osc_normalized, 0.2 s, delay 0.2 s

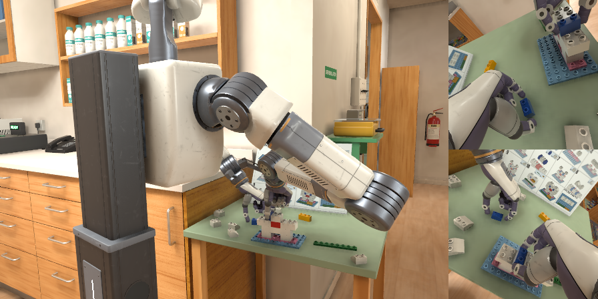R 396 -73 88, -5 16 -99, 96 27 0, 14, tips 16 27 123, 15 66 125, 6 45 63, -10 43 56, -22 42 51. L 482 48 20, -15 -9 -98, -49 87 0, 28, tips 16 -17 124, 15 -77 125, 6 -43 74, -10 -40 66, -21 -39 59. Base. Camera -473 -663 447, 74 66 -14, 67 -74 -3

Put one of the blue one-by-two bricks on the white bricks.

[0.000, -0.002, 0.001, 0.000, 0.001, -0.014, 0.99, 0.000, 0.000, 0.000, 0.000, 0.000, 0.000, 0.000, 0.000, 0.000, 0.000, 0.000, 0.000, 0.000, 0.000, 0.000, 0.000, 0.000, 0.000, 0.000, 0.000, 0.000, 0.42, 0.000, 0.000, 0.000, 0.000, 0.000, 0.000, 0.000, 0.000, 0.000, 0.000, 0.000, 0.000, 0.000, 0.000, 0.000, 0.000, 0.000, 0.000]
